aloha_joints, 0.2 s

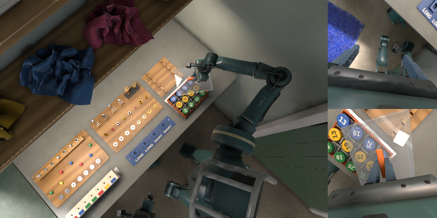R joints 55 113 -68 113 -74 62 -34, 305 -505 106, 22 13 -97, 53 -85 1, 13. L joints 113 59 -85 135 116 -99 78, 288 198 230, 0 0 -100, 0 -100 0, 110. Torso joints 278. Base. Camera 292 -33 1239, 9 -21 -97, -93 -38 0
[1.973, 1.031, -1.482, 2.354, 2.032, -1.721, 1.368, 1.00, 0.956, 1.981, -1.180, 1.979, -1.283, 1.087, -0.586, 0.12, 0.278, 0.000, 0.000, 0.000]

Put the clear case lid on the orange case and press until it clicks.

[1.973, 1.032, -1.482, 2.354, 2.032, -1.720, 1.368, 1.00, 0.975, 1.948, -1.166, 2.070, -1.278, 1.136, -0.773, 0.00, 0.278, 0.000, 0.000, 0.000]
